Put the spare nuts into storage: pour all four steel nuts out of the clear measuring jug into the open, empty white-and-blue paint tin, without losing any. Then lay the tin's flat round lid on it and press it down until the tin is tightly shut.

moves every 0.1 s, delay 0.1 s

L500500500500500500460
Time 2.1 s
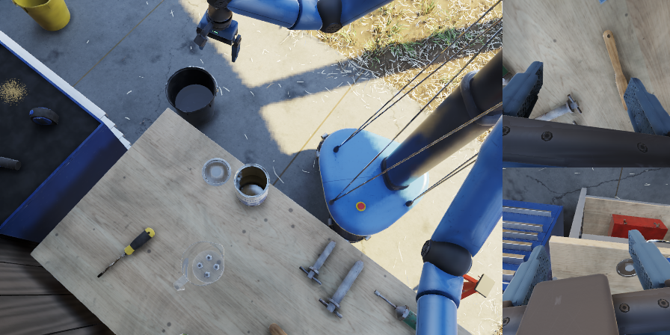C571 R480748427491599496592507463094e559719438 L579746200494599489403491476094e613719274

L497500502500501500460
L493501506500502500460
L484503513500505499460
L473505521500508498471
L464507528500510498500
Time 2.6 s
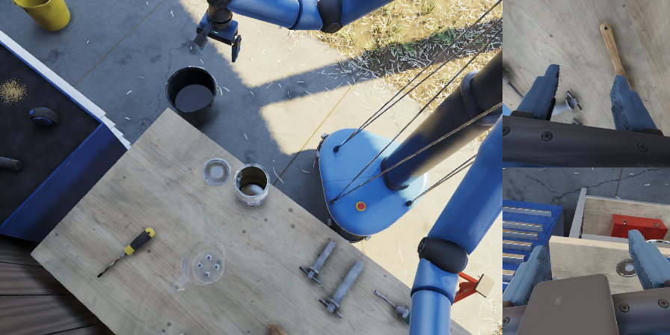C571 R480748427491599496592507463094e559719437 L574747204494599490402492481053e611719275

L459509533500512498500
L457509536500513497500
L457508537499514498500
L458508538498514499500
R501499500 L459508538497514499500
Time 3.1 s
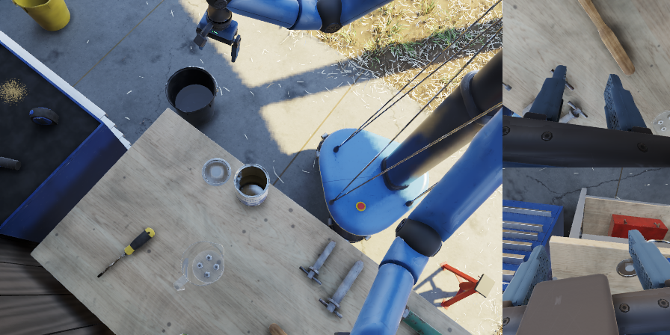C571 R480748427491599496592507463094e559719438 L550752222496599489400497505045e601723285

L460506538496514500500
L460506539495514501500
L460507540494515501500
L459506540493515502500
L460505540492515503500
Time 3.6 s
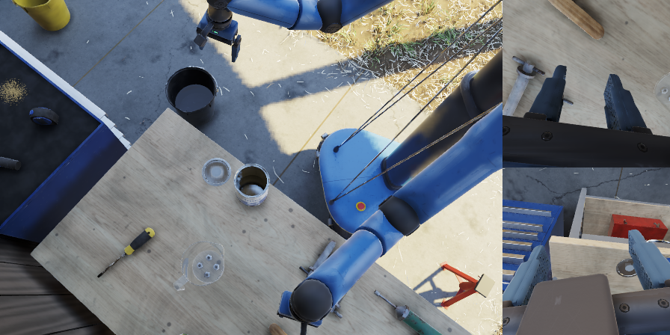C571 R480748427491599496592507463094e559719437 L528756244492598481406499533045e592727299

L460504540491516504500
L459504540491516506500
L459503540490516507500
L459502540489516507500
L458502540489517508500
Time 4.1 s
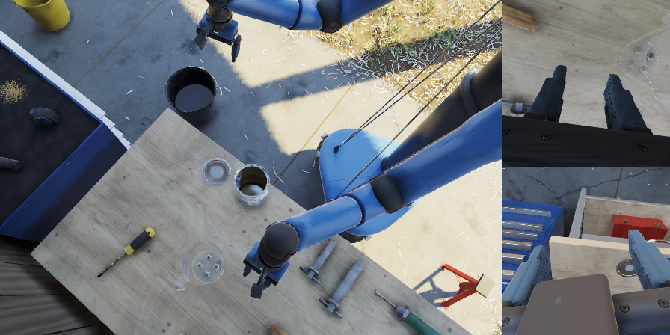C571 R480748427491599496592507463094e559719437 L505758266476592469420499560045e588731313

L457501540488518510500
L457501540487518511500
L460500538488517510500
L465500534490515509500
L473499526492512508500
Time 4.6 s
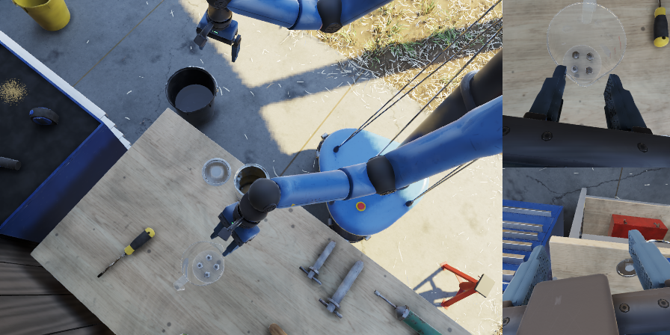C571 R480748427491599496592507463094e559719437 L482759287450577461443504582045e587733325

L483500516495508506500
L492500508497504503500
L498500502499501501500
hold
hold
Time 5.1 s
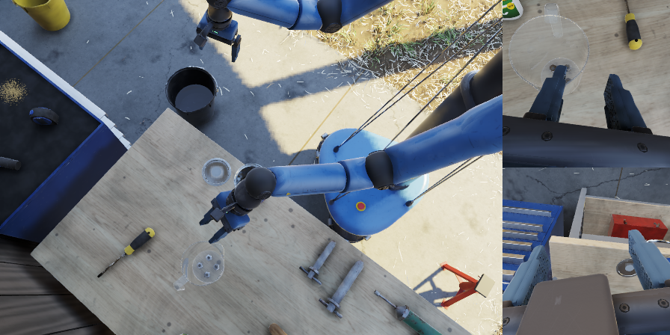C571 R480748427491599496592507463094e559719437 L475759294441571461451507587045e587734329

L500500499
L496503497
L492508494
L486514489
L480520486
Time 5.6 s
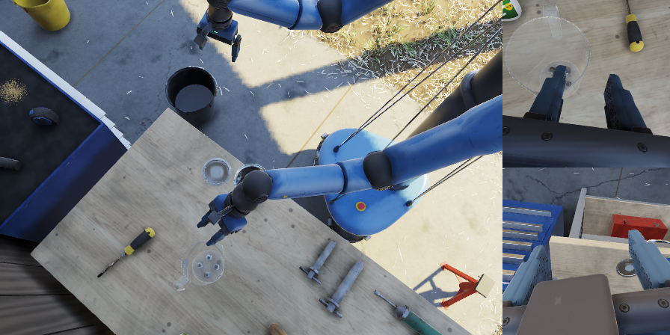C571 R480748427491599496592507463094e559719438 L472762292441571462451506587045e586732328

L478522485
L480522487
L484518490
L488514492
L492509494
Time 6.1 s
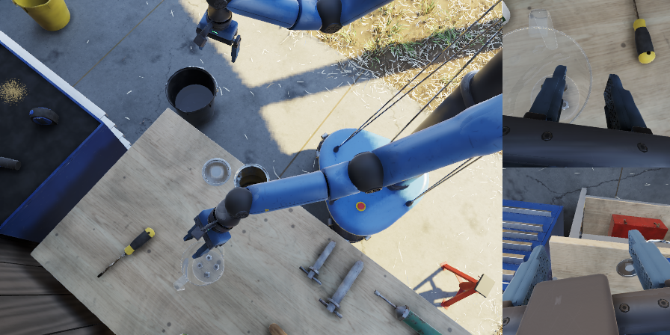C571 R480748427491599496592507463094e559719437 L462773285441571462451506587045e575722324

L496505497
hold
L500500500
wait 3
L500499500500500500460
L500500500500500500460
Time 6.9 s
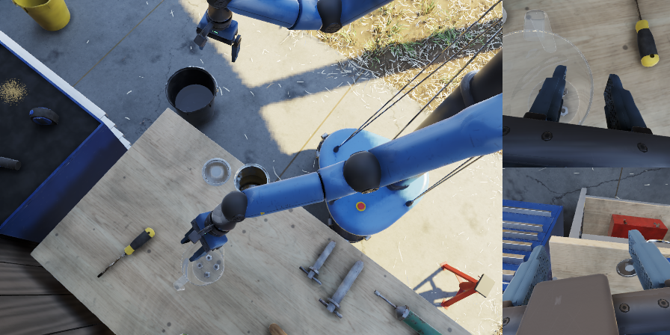C571 R480748427491599496592507463094e559719437 L460776283441571462451506587045e571717323

L500500500500500500460
L500499500500500500460
hold
hold
hold
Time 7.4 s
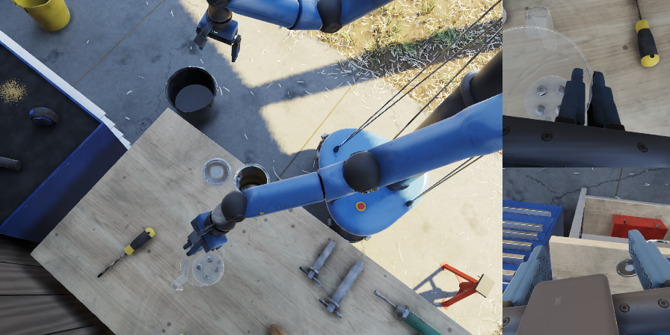C571 R480748427491599496592507463094e559719437 L460776283441571462451506587010e571717323

L501499500
L501498500
L501495500
L500490500
L500484500
L501481501
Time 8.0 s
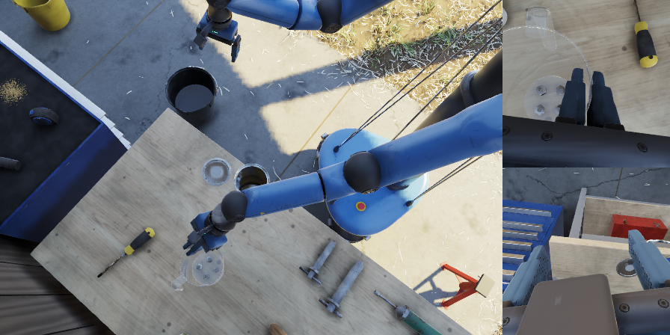C571 R480748427491599496592507463094e559719437 L460774283441571462451506587010e572717323

L501483501
L501488501500500501500
L500493500
hold
hold
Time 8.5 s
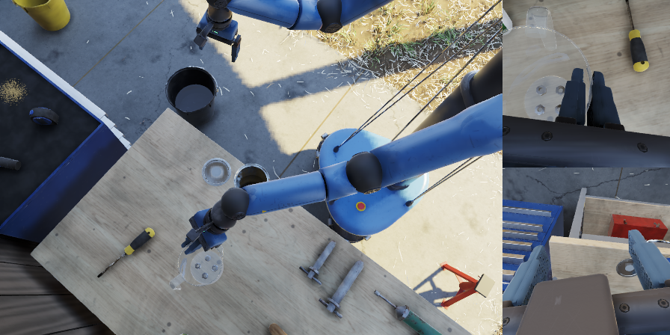C571 R480748427491599496592507463094e559719438 L460767283440570462451505587010e573719323

hold
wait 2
L501498500
hold
L501498500
hold
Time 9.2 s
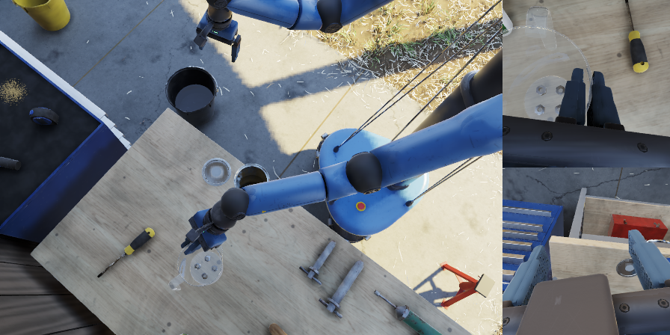C571 R480748427491599496592507463094e559719438 L460767283440570462451505587010e573719323

hold
hold
L501497504500499501500
L501494508501497502500
L502489514502494505500
L502485520503491508500
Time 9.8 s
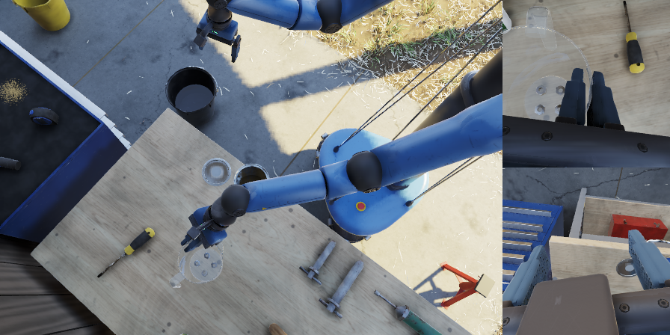C571 R480748427491599496592507463094e559719437 L460765285439569461448503585010e574720324

L502483526505489510500
L502480529506488511500
L503481530506488512500
L503483530506488512500
L503485530506487512500
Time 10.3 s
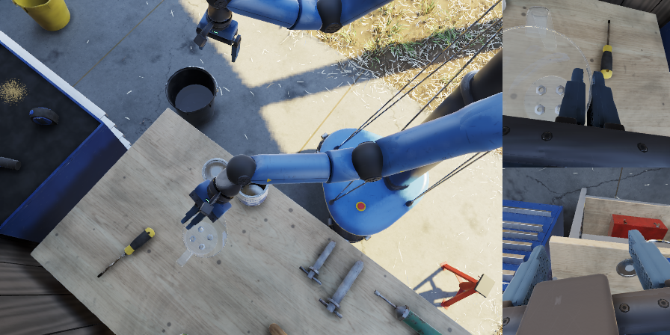C571 R480748427491599496592507463094e559719437 L461756300435561454433482572010e578726332

L504487530506487512500
L505490531506488512500
L505492532506488512500
L506494533506487512500
L506495533506487512500
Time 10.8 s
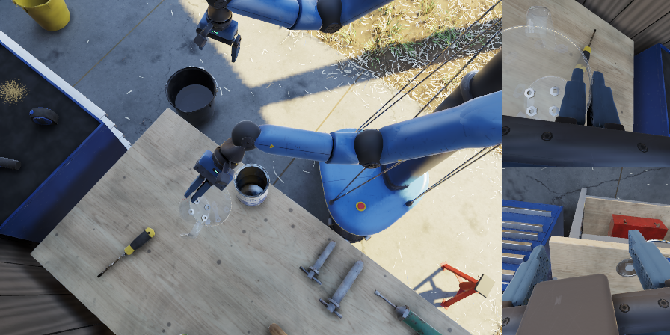C571 R480748427491599496592507463094e559719437 L463750318434552445425458551010e581729342

L506496534506488512500
L506496533506488512500
L509496528506490513500
L511494522506493514500
L514493513504495516500
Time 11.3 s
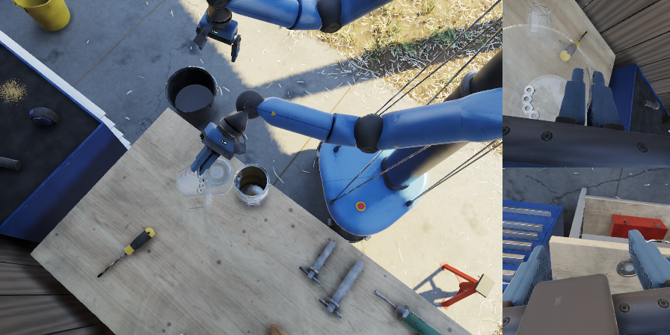C571 R480748427491599496592507463094e559719437 L467748335435543437429436529010e582728352

L517491504503497517500
L520491499502499518500
L520492498502500518500
L520494498502500518500
L519494498501500518500
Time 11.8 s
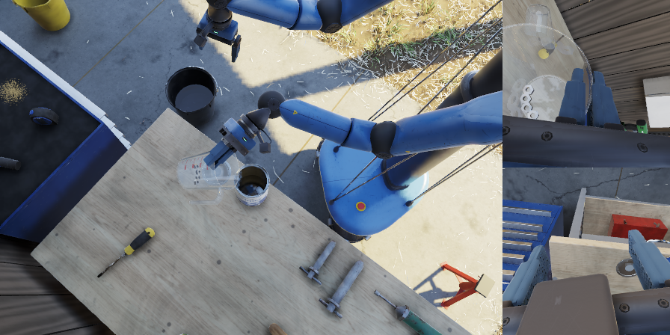C571 R480748427491599496592507463094e559719437 L476744336426524437453414522010e594738352

L518495499501500517500
L515497499501500514500
L510498498501500510500
L506498499501500506500
L503499499500500503500
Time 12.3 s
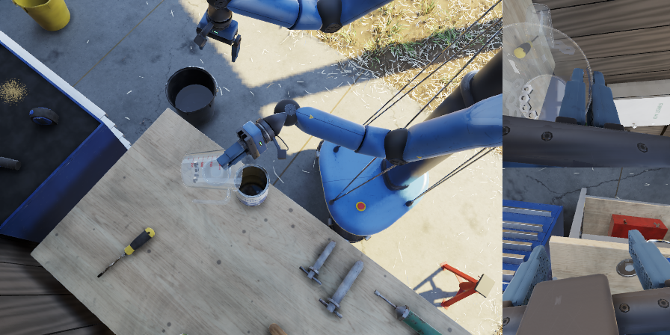C571 R480748427491599496592507463094e559719438 L484743336422506437477405520010e606744349

hold
L501499500500500501500
hold
hold
L502499500500500502500
L504499499501500504500
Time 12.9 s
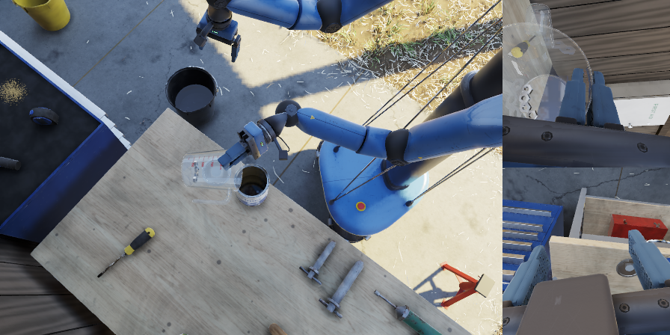C571 R480748427491599496592507463094e559719437 L484743336422504437478404520010e607744349

L508499499502500508500
L511499499502500511500
L513500499502500513500
L513500499502500514500
L513500499502500514500
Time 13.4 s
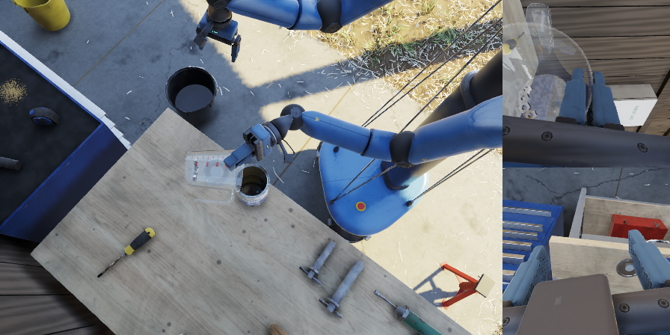C571 R480748427491599496592507463094e559719438 L489743335422494437494402517010e611746348

L513500499502500513500
L511499499502500512500
L510500499502500511500
L510500499501500510500
L510500499501500510500
